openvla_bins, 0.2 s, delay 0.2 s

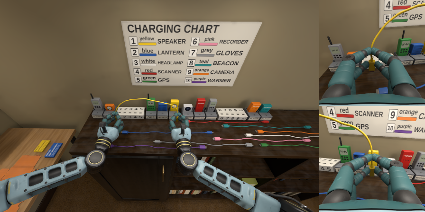R 88 55 620, -6 -70 71, 100 -9 0, 0, tips 18 -4 129, 19 5 130, -19 11 131, -19 -11 131. L -212 52 622, 9 -67 74, 99 11 -2, 0, tips 18 3 131, 19 -6 132, -19 -13 131, -19 13 131. Base. Head 0 43. Camera 576, 0 -73 -68

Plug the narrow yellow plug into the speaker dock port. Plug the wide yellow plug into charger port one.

128 128 128 128 128 128 0 128 128 128 128 128 128 128 128 128 128 128 128 128 128 128 127 127 127 0 128 128 128 128 128 128 128 128 128 128 128 128 128 128 128 128 128
